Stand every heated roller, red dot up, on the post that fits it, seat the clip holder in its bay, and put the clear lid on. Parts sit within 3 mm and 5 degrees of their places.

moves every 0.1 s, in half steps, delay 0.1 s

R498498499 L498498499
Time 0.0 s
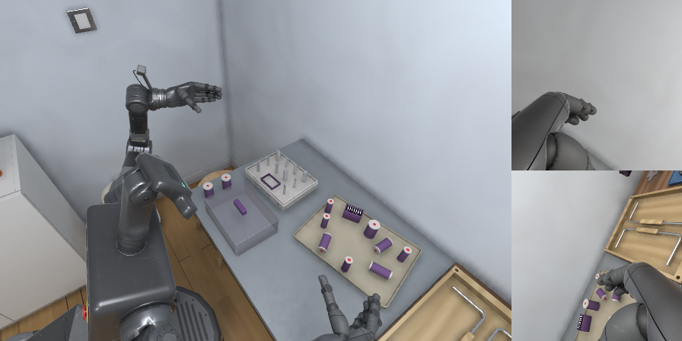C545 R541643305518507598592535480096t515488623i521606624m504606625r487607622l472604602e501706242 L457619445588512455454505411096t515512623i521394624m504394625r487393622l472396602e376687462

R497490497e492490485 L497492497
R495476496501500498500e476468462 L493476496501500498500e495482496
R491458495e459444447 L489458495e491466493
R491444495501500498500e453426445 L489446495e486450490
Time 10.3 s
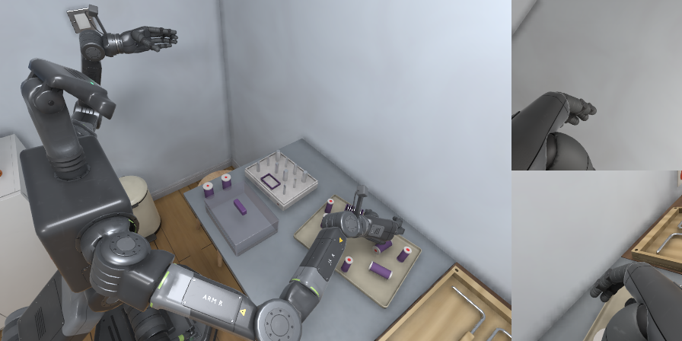C545 R592681376540557572587500451057t515510624i524581626m506583625r490540566l479539560e502655292 L420589485596512474473505404096t515512623i521394624m504394625r487393622l472396602e332655477

hold
Rt500503500m500497500
Rt500509499i499495499m500494499r500501498l500501498
Rt500501500i500501500m501500500r500501500l500501500
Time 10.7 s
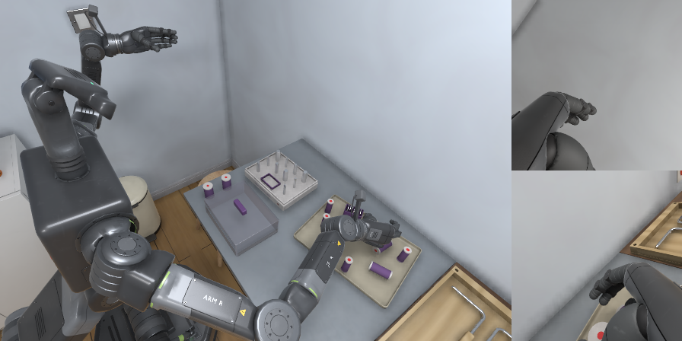C545 R592684376540557572587500451050t515514624i524579626m506579625r490540566l479539560e502656292 L420589485596512474473505404096t515512623i521394624m504394625r487393622l472396602e332655477

R495502496i500501500m500501500
R487510494l500500501
R484520491
R486526492
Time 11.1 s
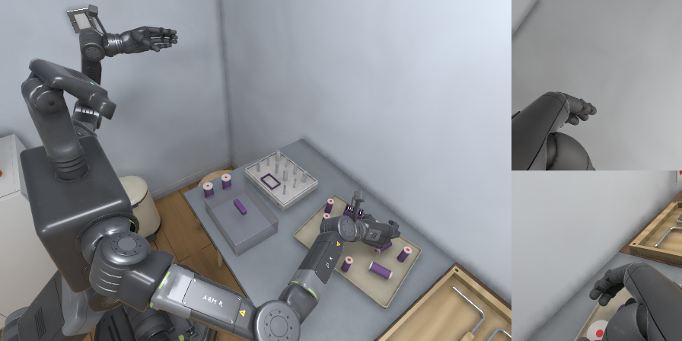C545 R591685375540557571587500451048t515515624i524578625m506578625r490541566l479540560e501657291 L420589485596512474473505404096t515512623i521394624m504394625r487393622l472396602e332655477

R489528495t500502500i500499500m500499500
R494528498t500507500i500497500m500497500r500500499l500500499
R498522499t500502500i500499500m500499500r500499500l500499500
Rt500506500i500497500m500497500r500500499l500500499
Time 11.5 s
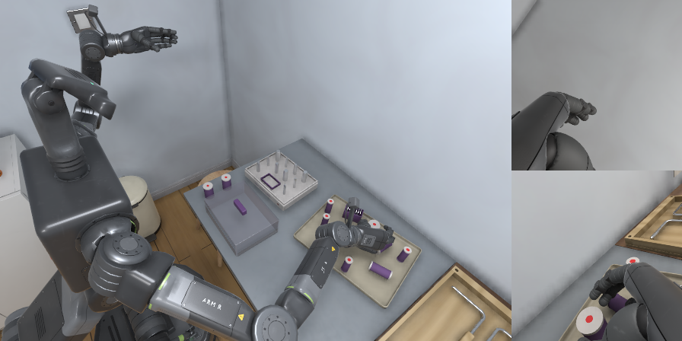C545 R589691374540557571587500451046t515517624i524577625m506577625r490541566l479540559e500659290 L420589485596512474473505404096t515512623i521394624m504394625r487393622l472396602e332655477

R499500498t500499500i500499500m500499500r500500501l500500501
hold
Rt500503500i500495500m500496500
Rm500495500
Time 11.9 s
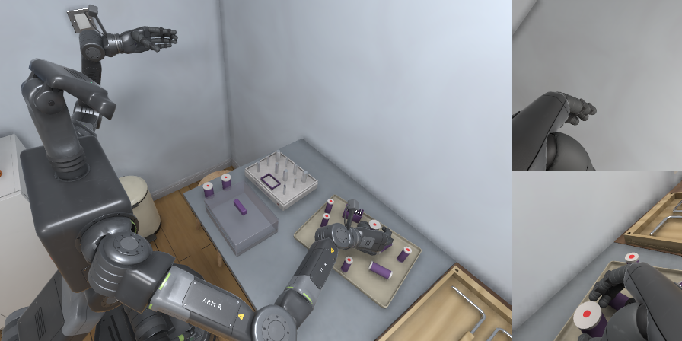C545 R589692374540557571587500451041t515519624i524575625m506575625r491540566l478539560e500660290 L420589485596512474473505404096t515512623i521394624m504394625r487393622l472396602e332655477

Ri500495500
Rt500504500i500495500m500495500
Rt500504500
Rt500502500i500499500m501500500
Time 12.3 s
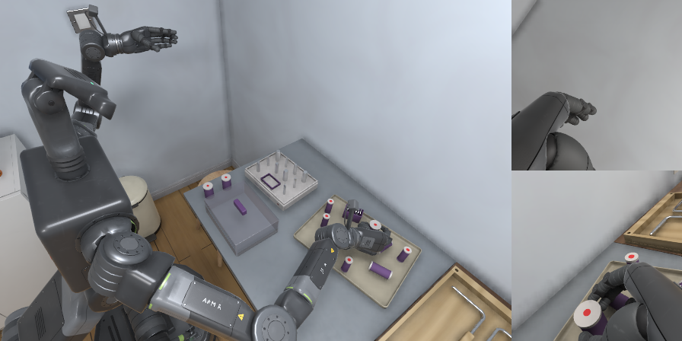C545 R589693374540557571587500451033t515522625i524570626m506570625r490540566l478539560e500660290 L420589485596512474473505404096t515512623i521394624m504394625r487393622l472396602e332655477

Rt500506498i500498499m500499499r500500498l501500498
Rt501511497i499496498m500497498r500500497
Rt501511497i499494498m500495498l501500497
Ri499493499r500500497
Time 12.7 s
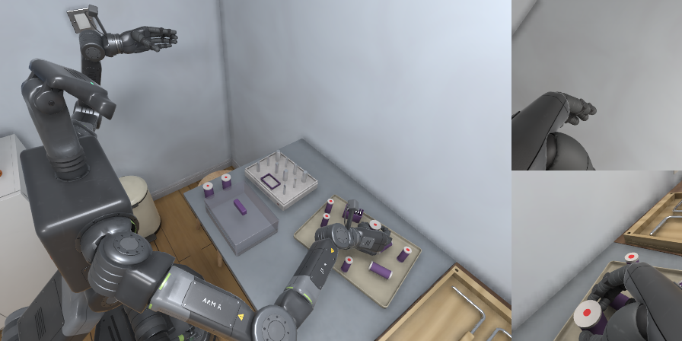C545 R589693374540557571587500451031t515524624i524570625m506570625r491540565l479539559e500660290 L420589485596512474473505404096t515512623i521394624m504394625r487393622l472396602e332655477

Rm500495499r499500497l500500497
hold
Rt501510498r500500497l500500498
R498496499t501511498l500501498
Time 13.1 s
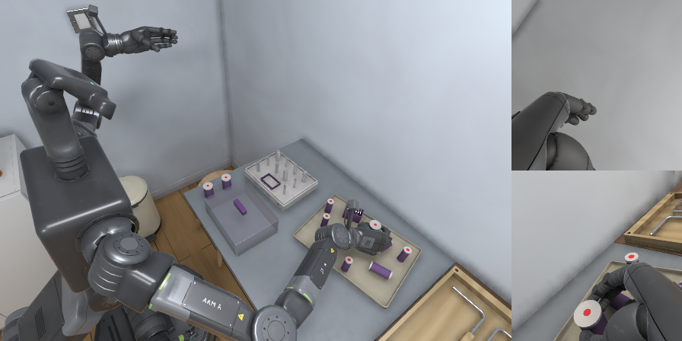C545 R589693374540557571587500451030t515524624i524569625m506569625r490540561l479540555e500660290 L420589485596512474473505404096t515512623i521394624m504394625r487393622l472396602e332655477

R498484499r500501497l500501498
R498468501
R492448506r500501498l500501498
R483434516500498500500e507472496
